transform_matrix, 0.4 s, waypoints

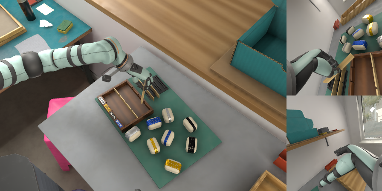R 451 -254 400, 69 56 -45, 67 -73 12, 81, tips 13 -10 103, 18 89 104, 3 90 105. L 610 190 87, 7 -5 -100, -80 60 -9, 0, tips 13 -32 104, 18 -43 105, 3 -43 105. Base. Camera 406 -331 863, 20 52 -83, 90 -43 -6
right matrix: 0.262 0.670 0.694 0.451 0.386 -0.732 0.561 -0.254 0.884 0.121 -0.451 0.400; gripper: 0.081; thumb: 0.013 -0.010 0.103; index: 0.018 0.089 0.104; middle: 0.003 0.090 0.105
left matrix: -0.600 -0.797 0.075 0.610 -0.800 0.597 -0.053 0.190 -0.002 -0.092 -0.996 0.087; gripper: 0.000; thumb: 0.013 -0.032 0.104; index: 0.018 -0.043 0.105; middle: 0.003 -0.043 0.105
base: 0.000 0.000 0.000

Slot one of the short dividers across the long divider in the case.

right matrix: 0.261 0.670 0.695 0.451 0.387 -0.732 0.560 -0.254 0.884 0.123 -0.450 0.400
left matrix: -0.846 -0.531 0.044 0.568 -0.533 0.843 -0.074 0.170 0.002 -0.086 -0.996 0.086; thumb: 0.015 -0.045 0.099; index: 0.017 -0.036 0.101; middle: 0.004 -0.038 0.102
